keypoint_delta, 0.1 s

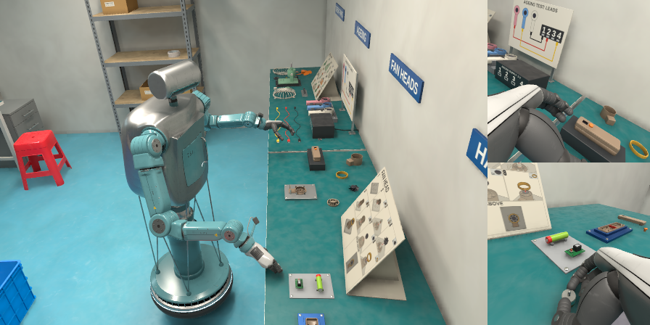R 58 1039 1015, 52 81 26, 45 0 -89, 6, tips 18 31 107, 18 61 108, 6 44 67. L 174 895 1825, 61 50 -61, -71 0 -71, 74, tips 15 -2 125, 24 -91 125, 6 -91 125. Base. Camera 1045, -3 50 87, 100 7 0

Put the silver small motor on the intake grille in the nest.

R500491500503500494497500506t500509495i502489494m500500497 L500500500497500497503500503t500500500i500500500m500500500 B500500500
